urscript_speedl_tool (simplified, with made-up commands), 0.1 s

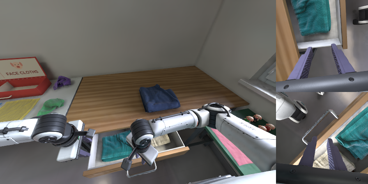R 14 546 120, 1 100 -5, -74 5 67, 27. L -244 500 152, -2 99 11, 20 11 -97, 51. Base. Head -12 42. Camera 1370, 0 67 74, 100 0 0

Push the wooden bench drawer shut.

right: speedl(in_tool([0.005, -0.058, 0.015, 0.00, 0.01, 0.74]), a=5)
right: rq_move(195)
left: speedl(in_tool([-0.033, -0.001, -0.035, -0.04, -0.01, -0.01]), a=5)
left: rq_move(142)
set_base([0.000, 0.000, 0.00])
set_head([0.00, 0.00])
